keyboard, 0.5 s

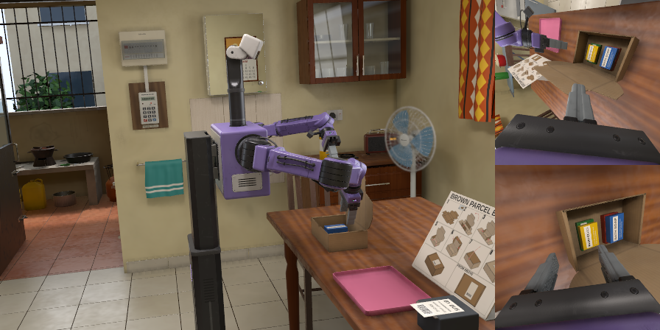R 357 570 1907, -6 92 39, -14 -39 91, 70. L 362 397 2194, 11 71 -69, -11 70 70, 0. Base. Camera 1476, -1 18 98, 100 6 0

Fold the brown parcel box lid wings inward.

R> d30 r31 s73 i18 j3 L> d42 f12 s77
